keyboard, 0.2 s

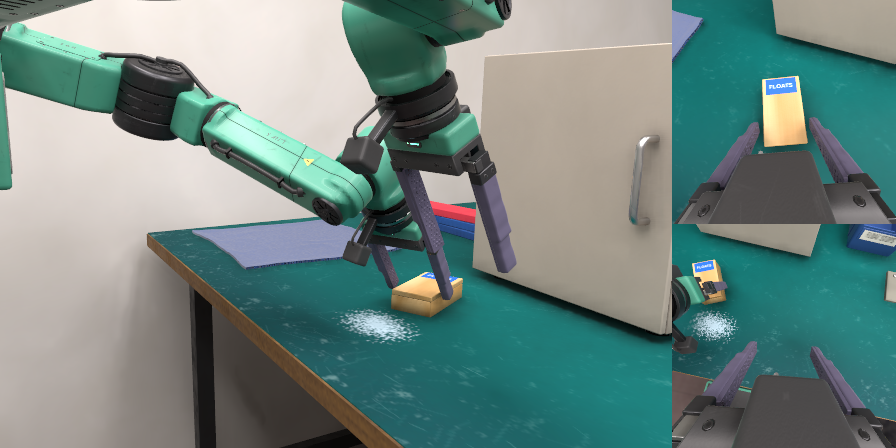R 129 143 587, 37 88 29, 61 1 -80, 79. L 119 260 842, 33 81 49, 83 0 -56, 74. Camera 296, 0 20 98, 100 -1 0

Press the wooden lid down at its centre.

L> r9
